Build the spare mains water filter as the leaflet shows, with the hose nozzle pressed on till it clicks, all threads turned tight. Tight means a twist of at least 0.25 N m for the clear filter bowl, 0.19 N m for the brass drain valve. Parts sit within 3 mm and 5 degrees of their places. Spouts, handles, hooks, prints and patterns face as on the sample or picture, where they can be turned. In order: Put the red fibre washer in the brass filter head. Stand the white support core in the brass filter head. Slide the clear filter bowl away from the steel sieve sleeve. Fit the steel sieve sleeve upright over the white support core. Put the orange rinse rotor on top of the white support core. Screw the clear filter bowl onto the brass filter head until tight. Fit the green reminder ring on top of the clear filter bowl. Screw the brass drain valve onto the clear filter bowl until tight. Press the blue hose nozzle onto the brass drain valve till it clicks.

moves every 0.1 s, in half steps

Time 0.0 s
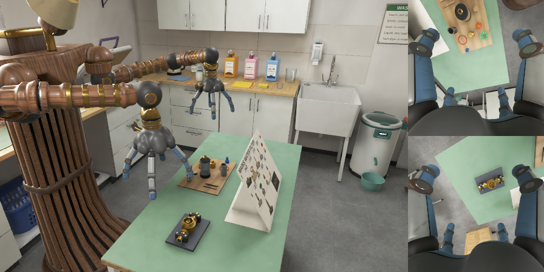C525 R459630451502600503600498499195t500390679i609500679m500609679r391500679e356553423 L509628602503600494400502495195t500610679i610500679m500390679r390500679e452580693

R498498501 L498498501
R498496501 L498496501
R496492501e509498502 L498490501e505494495
R496484501e506488500 L496482501e505486495
R498474501e509480502 L496474501e505478495
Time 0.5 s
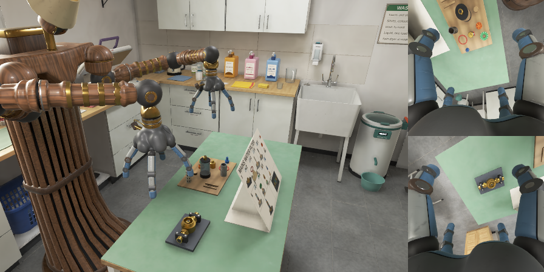C525 R459628451502600503600498499195t500390679i609500679m500609679r391500679e356551423 L510626602503600494400502495195t500610679i610500679m500390679r390500679e452578693

R498468501e509476502 L496470501e504472493
R496462501e509470502 L498462501e504466493
R496456501e509466502 L498454501e506462492
R498448501e509462502 L498448499e506458492
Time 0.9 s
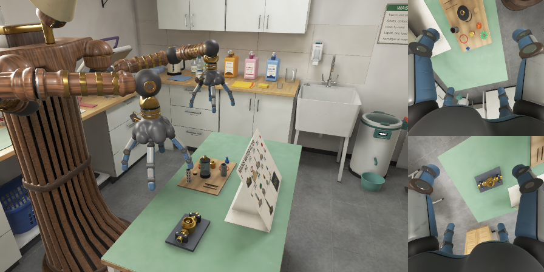C525 R459620452502600503600498499195t500390679i609500679m500609679r391500679e356544423 L510618603503600494400502495195t500610679i610500679m500390679r390500679e452570693

R498448499e509460502 L496450499e504456493
R498452499e509460502 L496452501e504458493
R496458501e509464502 L498458501e504460493
R496460501e509466502 L498458501e504462493
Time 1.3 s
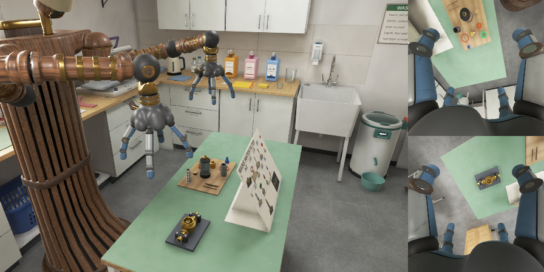C525 R459609451502600503600498499195t500390679i609500679m500609679r391500679e356534423 L509608602503600494400502495195t500610679i610500679m500390679r390500679e452560693

R498462501e509468502 L498460501e504464493
R498462501e509468502 L496462501e505466495
R498460501e509466502 L496460499e504464493
R496460499e509466502 L496460499e504464493
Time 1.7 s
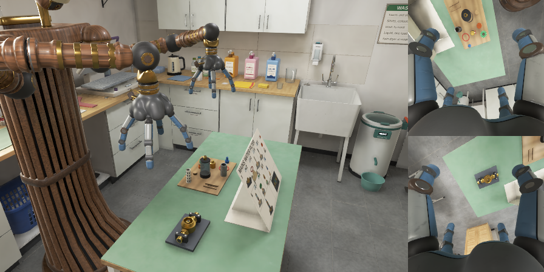C525 R459601452502600503600498499195t500390679i609500679m500609679r391500679e356525423 L509599602503600494400502495195t500610679i610500679m500390679r390500679e452552693

R496464499e508470500 L498464501e504466493
R496460501e508468500 L498460501e504466493
R498458501e511466501 L498458501e504462493
R498460501e511464501 L496460501e504462493
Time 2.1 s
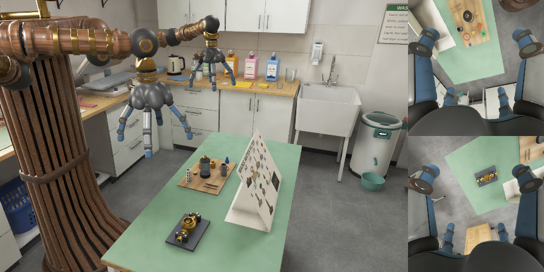C525 R459592451502600503600498499195t500390679i609500679m500609679r391500679e356517423 L510591602503600494400502495195t500610679i610500679m500390679r390500679e452543693

R496458501e509464502 L496458501e504460493
R496456501e509464502 L496456501e504462493
R496458501e509466502 L496458501e506464492
R498462501e511466501 L498460499e506464492
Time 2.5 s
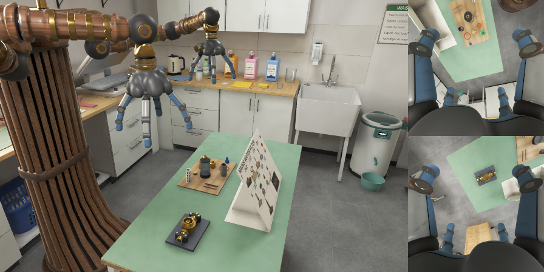C525 R459585452502600503600498499195t500390679i609500679m500609679r391500679e356508423 L509583603503600494400502495195t500610679i610500679m500390679r390500679e452535693

R498458501e511464501 L498458499e506460492
R498454499e509462502 L498454501e504458493
R496458499e509464502 L496458501e504460493
R496460501e509466502 L496458501e504462493
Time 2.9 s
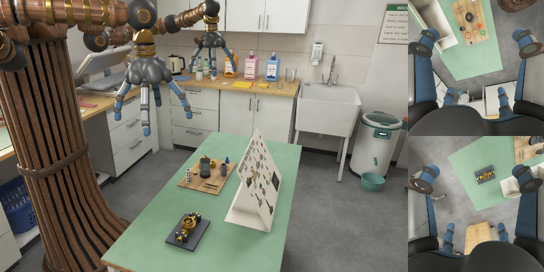C525 R459576451502600503600498499195t500390679i609500679m500609679r391500679e356499423 L510574602503600494400502495195t500610679i610500679m500390679r390500679e452525693

R496460501e511466501 L496460501e506464492
R498456501e511464501 L498456501e506462492
R498454501e509462502 L498454501e506458492
R496454501e509462502 L496454499e504458493
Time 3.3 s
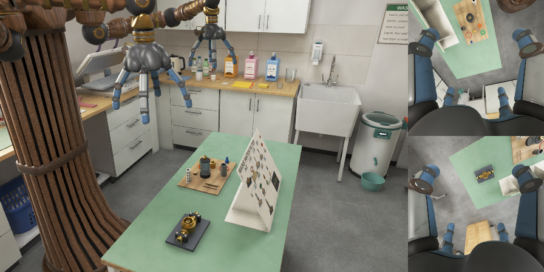C525 R459567451502600503600498499195t500390679i609500679m500609679r391500679e356490423 L510565603503600494400502495195t500610679i610500679m500390679r390500679e452516693

R496456501e509464502 L496456499e504460493
R496458501e511466501 L496458501e506462492
R496458501e511464501 L496458501e506460492
R498456499e509462502 L498456501e506458492
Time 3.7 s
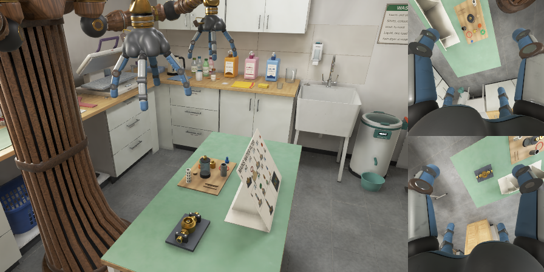C525 R459556452502600503600498499195t500390679i609500679m500609679r391500679e356481423 L509555602503600494400502495195t500610679i610500679m500390679r390500679e452507693

R498458499e509462502 L498458501e506460492
R496464501e511466501 L496464501e504464493
R496472501e511472501 L496472499e505470495
R496480501e511482501 L496478499e506480492
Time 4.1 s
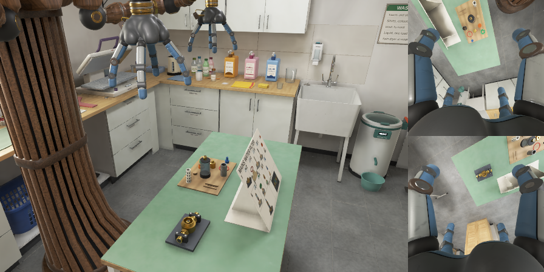C525 R459549451502600503600498499195t500390679i609500679m500609679r391500679e356472423 L509547603503600494400502495195t500610679i610500679m500390679r390500679e452499693

R496488501 L498486501e506492492
R498494501 L498494501e504496493
Le504500493
hold
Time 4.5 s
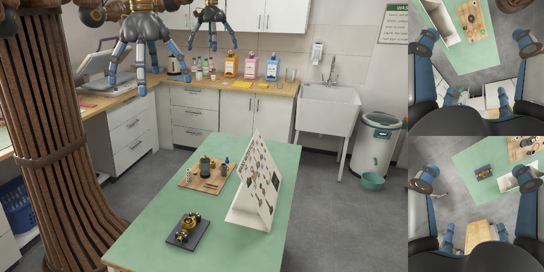C525 R459547451502600503600498499195t500390679i609500679m500609679r391500679e356471423 L510546603503600494400502495195t500610679i610500679m500390679r390500679e452497693

hold
hold
B501499500
B506494500
B515485500
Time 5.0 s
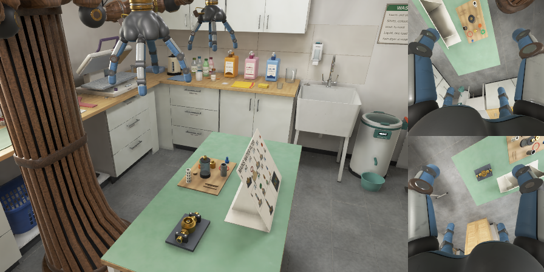C525 R460547451503600502600498499195t500390679i609500679m500609679r391500679e356471422 L510546602503600493400503495195t500610679i610500679m500390679r390500679e452497692

B524476500
B530470500
B534467500
B534467499
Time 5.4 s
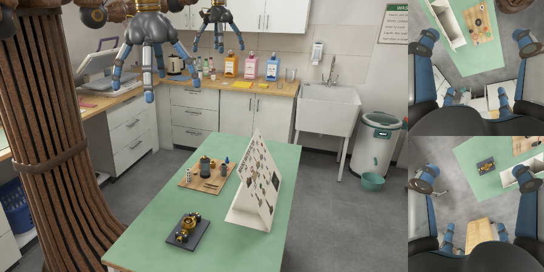C525 R466547438502600502600498499195t500390679i609500679m500609679r391500679e364471406 L516546589503600493400502495195t500610679i610500679m500390679r390500679e460497675

B531469499
B525475500
B517483501
B508492500
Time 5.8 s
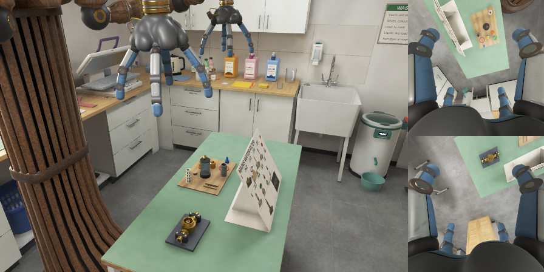C525 R474548418502600503600498499195t500390679i609500679m500609679r391500679e369470391 L524546569503600494400502495195t500610679i610500679m500390679r390500679e466497662

hold
hold
hold
hold
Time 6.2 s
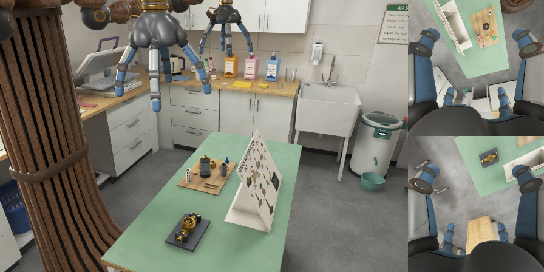C525 R473546420503600502600497499195t500390679i609500679m500609679r391500679e370470391 L523545572503600494400503495195t500610679i610500679m500390679r390500679e466497662

hold
hold
hold
R492496502
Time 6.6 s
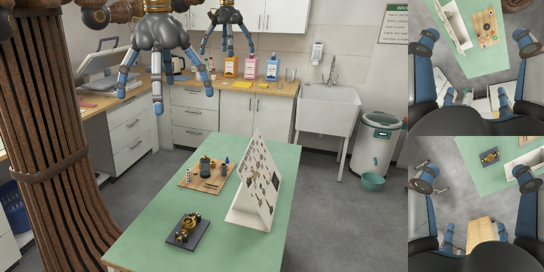C525 R474548419502600503600498499195t500390679i609500679m500609679r391500679e370471391 L525546569503600494400502495195t500610679i610500679m500390679r390500679e467497661

hold
R495496505 L495498505t500499500i499500500m500501500r501500500
R507508511500504500500e523524500 L495510503499498498500t500493500i493500500m500507500r507500500
R522522519500510500500e537546499 L493528504499494498500t500488500i488500500m500512500r512500500
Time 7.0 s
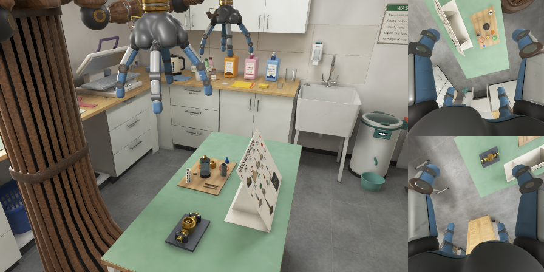C525 R474547419503600502600497498195t500390679i609500679m500609679r391500679e371472390 L524546570503600494400503495195t500609679i609500679m500391679r391500679e466498661

R537538530499518498500e551548505 L489546505499490496500t500489500i488500500m500512500r512500500
R548550541501528498500e560536517 L486560508498484494500t500492500i489500500m500511500r511500500
R550552549501534496500 L483566513498480492500t500494500i489500500m500511500r511500500
R546546550501534496500 L479570516498478492500t500495500i489500500m500511500r511500500
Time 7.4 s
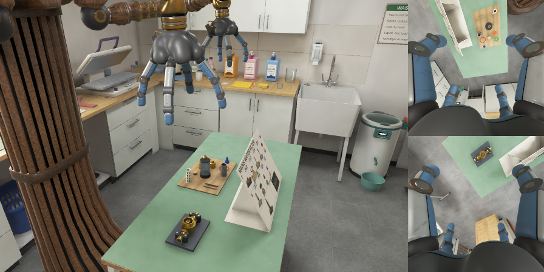C525 R483557427504600503598497482195t500390679i609500679m500609679r391500679e382480393 L522557572507600494401506485170t500596679i594500679m500406679r406500679e463505666

R543542545501534496500e535518516 L477568516497476490500t500494500i489500500m500511500r511500500e485538523
R539542539501534496500e552522525 L477568514497476490500t500493500i489500500m500511500r511500500e483538521
R536540536501534496500e550524526 L478566512496476491500t500492500i489500500m500511500r511500500e487542520
R536540534503536495500e546526525 L482566509496476491500t500492500i488500500m500512500r512500500e484546517
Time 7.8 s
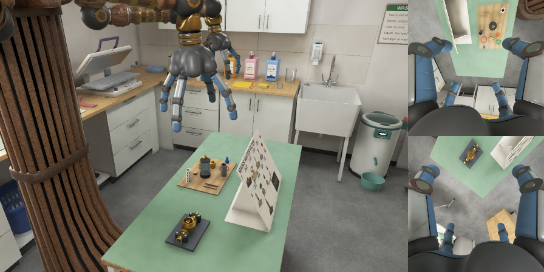C525 R493567437506600502590495456195t500390679i609500679m500609679r391500679e392484398 L518573575515599494406512467149t500588679i581500679m500419679r419500679e459513673

R537536532503536495500e544522526 L484560510496474491500t500491500i488500500m500512500r512500500e484544517
R535536532503534495500 L482560509494474491500t500491500i488500500m500512500r512500500e483544515
R533534533503534495500 L482558509493476489500t500491500i488500500m500512500r512500500
R531534531503534495500 L482556511493476489500t500491500i488500500m500512500r512500500
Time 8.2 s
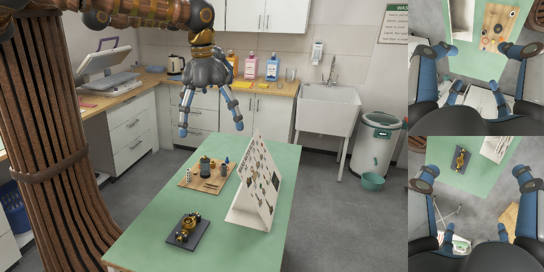C525 R503576445510599502572494431195t500390679i609500679m500609679r391500679e400488403 L515588578524597493417517447121t500575679i565500679m500435679r435500679e454523677

R530532529503534495500 L482554511493476489500t500490500i488500500m500512500r512500500
R530532529505534495500e538524527 L482554509493476489500t500488500i488500500m500512500r512500500
R531534531505534495500e537520530 L484554508493476489500t500488500i487500500m500513500r513500500
R530534529505534495500e535520530 L483556507491476490500t500488500i487500500m500513500r513500500
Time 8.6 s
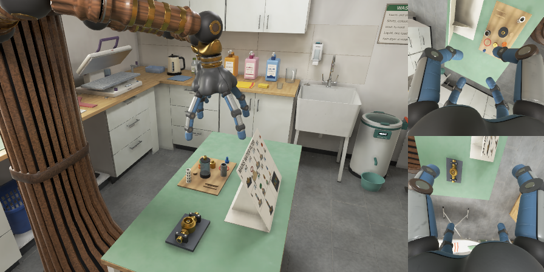C525 R511584452513599502551495414195t500390679i609500679m500609679r391500679e408492409 L513601580533594493430520431093t500562679i551500679m500449679r449500679e448534681

R530534529505532495500 L484556508491476490500t500487500i494500500m500506500r506500500
R530532529505532495500 L484556508491476490500t500487500i495500500m500505500r505500500e470560504
R530534529505534495500 L484556508489476490500t500488500e468558502
R533534531505534495500 L485556506489476490500t500494498i488500497m500512497r512500497
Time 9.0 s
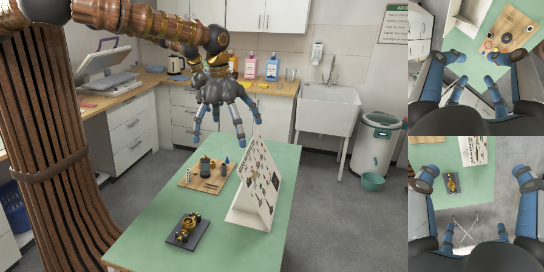C525 R518591458516599501530496405195t500390679i609500679m500609679r391500679e414496415 L511612582540591493443519420072t500548679i544500679m500456679r456500679e440547683

R533534531505534495500 L485558506489476490500t500499500i499500500m500501500r501500500
R533534531507534494500 L485560506489478490500t500498500i501500500r499500500e457568495
R533536533507534494500 L487562506489478490500e453566496
R533538533507534496500 L487564506487478489500e450568490
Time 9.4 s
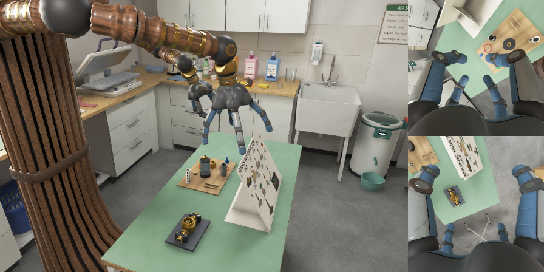C525 R527600466519598501500501400195t500390679i609500679m500609679r391500679e421503422 L508627584548587493462514409064t500543679i541500679m500459679r459500679e429562683

R536538534507534496500 L487568506487478489500e445570488
R539538537507532494500 L489570505487478489500e444568484
R541540539507532494500 L488572503487478491500e445564479
R544546540507534494500 L490574503487480491500e446562477
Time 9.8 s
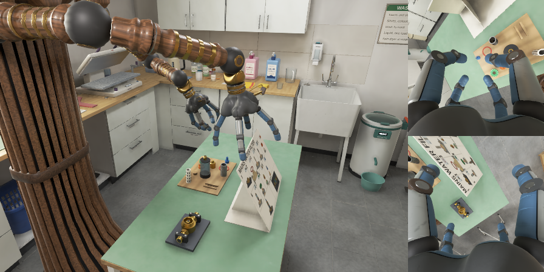C525 R537609474522598501475507403195t500390679i609500679m500609679r391500679e428510433 L507643585555583493479506402064t500542679i542500679m500458679r458500679e416577680

R549550543507534494500 L492572500487484491500e450556476
R550554549507532494500 L492570502490486492500e456550474
R544546542505524495500 L494558502492488494500e467538478
R531534533503514497500 L496544499495492495500
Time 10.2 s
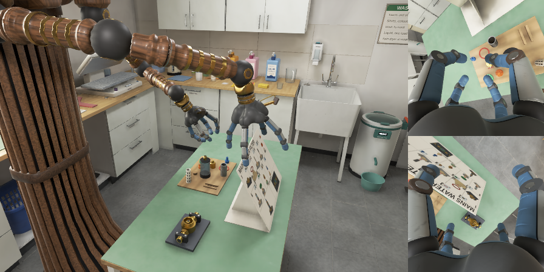C525 R548620484524597501453512412195t500390679i609500679m500609679r391500679e435521450 L506658585561579493490499400064t500542679i542500679m500458679r458500679e405588676

R517518516501506498500 L496526499
hold
L495498497500500500500
hold
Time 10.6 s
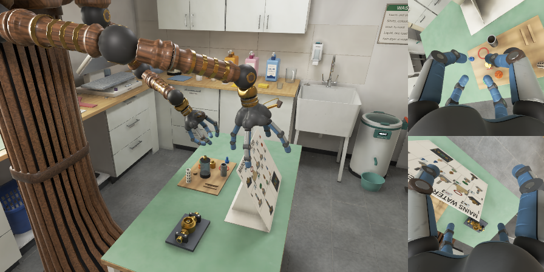C525 R551623486525597500451513414195t500390679i609500679m500609679r391500679e437524455 L506662585561579493492498400064t500542679i542500679m500458679r458500679e403590674

R496498499 L498496499
hold
hold
L498496499
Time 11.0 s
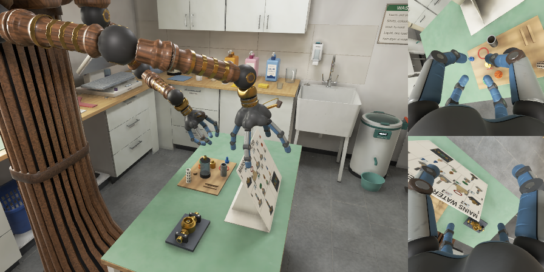C525 R551623486525597500451513414195t500390679i609500679m500609679r391500679e437524455 L506661585561579493492498400064t500542679i542500679m500458679r458500679e403590674

hold
hold
R482484486 L501498498497496505500
R468468473499502498500 L510500497496492509500
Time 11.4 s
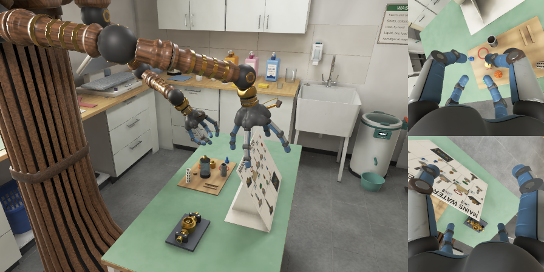C525 R550622485525597500451513414195t500390679i609500679m500609679r391500679e436523453 L507661585560580494493497400064t500542679i542500679m500458679r458500679e404590674

R451450457e479452429 L514502496496490516500
R437442448498500501500e466440418 L514504496495488520500
R433434443498500501500e462438419 L516504498494484522500e525506485
R431434444498500501500e460442426 L516504498494484522500e542504470
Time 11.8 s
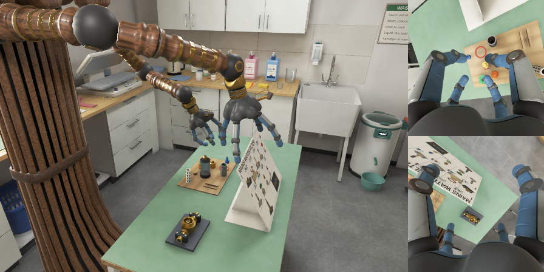C525 R538611475527596498450512414195t500390679i609500679m500609679r391500679e429509434 L510663585549587495503492400064t500542679i542500679m500458679r458500679e410591670

R432432446496500501500e455442433 L515502496494482522500
R432436446496500501500e455446439 L514504498495482522500e531520454
R434434445496500501500e450446443 L514504498496482524500e523532444
R433434441496500501500e449446447 L512506497496482524500e529524447
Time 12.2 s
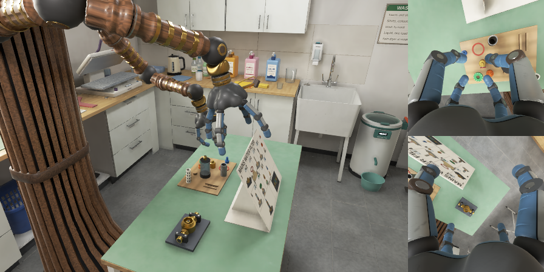C525 R526599465528596496451511414195t500390679i609500679m500609679r391500679e417495418 L513664585535593496516490402064t500542679i542500679m500458679r458500679e416595661

R433434441496500501500e445446450 L512506497498482523500e543506458
R433434443496502499500e443448455 L512506497499482521500e550496462
R432434446496502499500e441450458 L514508496499480521500e552494463
R431434444496500501500e438450463 L514510498500480523500
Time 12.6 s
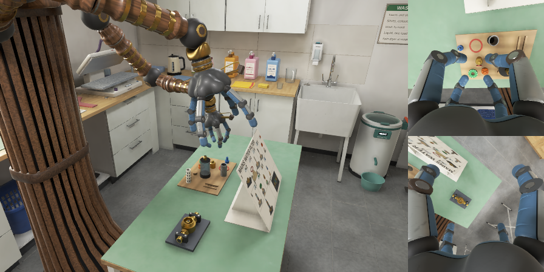C525 R510583451530595492450508414195t500390679i609500679m500609679r391500679e403482407 L516667584516599499533493406064t500542679i542500679m500458679r458500679e425595653

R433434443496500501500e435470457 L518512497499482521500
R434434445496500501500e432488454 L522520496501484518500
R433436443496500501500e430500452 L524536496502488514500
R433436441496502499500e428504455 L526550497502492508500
